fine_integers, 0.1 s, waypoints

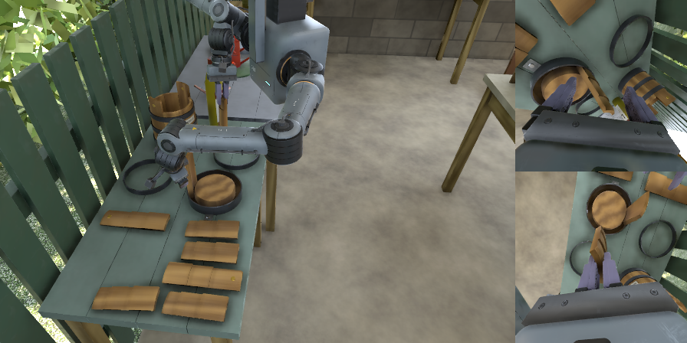R 267 59 321, 13 21 -97, 99 -11 11, 13. L 497 210 178, -8 -59 -81, 29 -79 54, 87. Base. Camera 596 1142 970, -30 -69 -66, -92 40 -1
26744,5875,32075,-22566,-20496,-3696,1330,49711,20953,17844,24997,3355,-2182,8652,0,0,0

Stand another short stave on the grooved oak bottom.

26638,5442,31084,-24127,-18563,-3109,0,52023,21389,15981,25798,2071,-1173,8652,1,2,0
